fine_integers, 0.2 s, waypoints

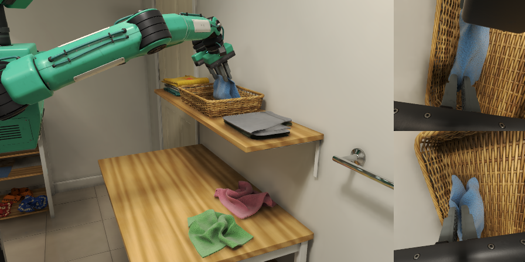R 822 7 477, 43 13 -89, -90 0 -44, 8. L 826 110 472, 42 -15 -89, -90 0 -43, 8. Base. Camera 228 -1192 679, 34 89 -30, 93 -37 -2
82247,719,47748,-19436,18918,-3150,785,82575,11032,47186,-20005,20605,-6112,838,0,0,0

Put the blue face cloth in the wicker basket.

80723,714,46760,-19590,19132,-2780,462,81049,11010,46195,-20289,20849,-5659,485,5,17,1
